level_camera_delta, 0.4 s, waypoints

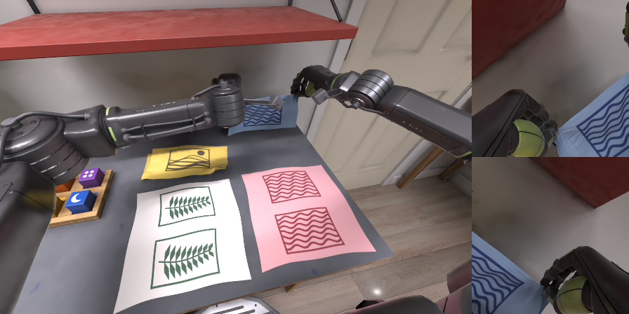R 195 279 562, -22 81 54, -30 -59 75, 0, tips 16 50 120, 24 57 125, 5 61 124, -12 56 122, -28 58 110. L -7 279 516, -1 81 59, 2 59 -81, 0, tips 18 -51 120, 18 -61 126, 5 -50 123, -12 -50 122, -28 -52 110. Base. Head -12 45. Camera 425, 0 71 70, 100 0 0

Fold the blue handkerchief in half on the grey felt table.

R501507498500500500500t502518490i497483493m500496498r500500500l500501500 L500507498t501485492i501521492m500502499r500499500l500499500 B499499500 E501500
